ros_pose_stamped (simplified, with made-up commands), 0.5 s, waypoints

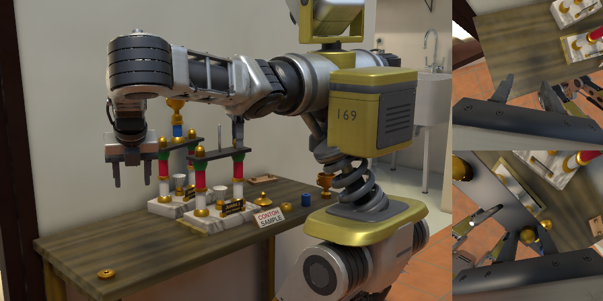R 388 -49 218, 0 0 -100, 85 -52 0, 39. L 318 341 206, 37 -20 -91, -48 -88 0, 54. Base. Camera -617 893 532, 72 -65 -24, -67 -74 -1
right_pose: {position: {x: 0.3878, y: -0.0487, z: 0.2178}, orientation: {x: -0.872, y: -0.489, z: -0.001, w: 0.000}}
right_gripper: {position: 0.0394}
left_pose: {position: {x: 0.3178, y: 0.3414, z: 0.2060}, orientation: {x: 0.946, y: -0.242, z: 0.210, w: 0.053}}
left_gripper: {position: 0.0536}
base: {forward: 0.0000, left: 0.0000, turn_left: 0.000}

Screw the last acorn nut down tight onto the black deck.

right_pose: {position: {x: 0.3875, y: -0.0490, z: 0.2180}, orientation: {x: -0.488, y: -0.873, z: -0.001, w: 0.001}}
left_pose: {position: {x: 0.3177, y: 0.3411, z: 0.2058}, orientation: {x: 0.946, y: -0.244, z: 0.207, w: 0.054}}
